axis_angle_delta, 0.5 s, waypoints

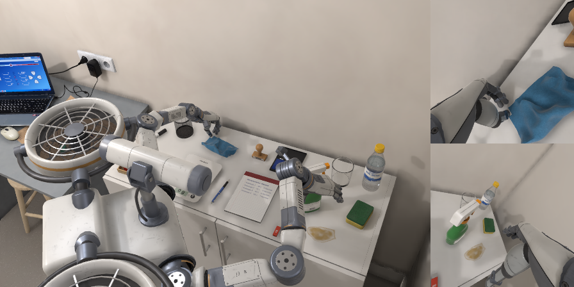R 531 9 232, 0 0 -100, 100 0 0, 96, tips 15 -12 123, 21 106 124, 4 106 125, -13 107 122, -28 104 102. L 356 648 22, 1 2 -100, -91 -41 -1, 11, tips 15 -33 125, 24 -59 125, 6 -59 125, -9 -40 66, -21 -40 59. Camera 95 -703 1303, 14 70 -70, 95 -29 -10

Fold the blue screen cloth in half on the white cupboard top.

right position: 0.0 0.0 0.0
left position: -0.9 -0.5 0.6; rotation: -0.09 -0.24 0.97 2.1; gripper: 1.8; thumb: 0.0 0.4 0.0; index: 0.0 -0.4 0.0; middle: 0.0 -0.5 0.0; ring: 0.0 0.0 0.0; little: 0.0 0.1 0.1
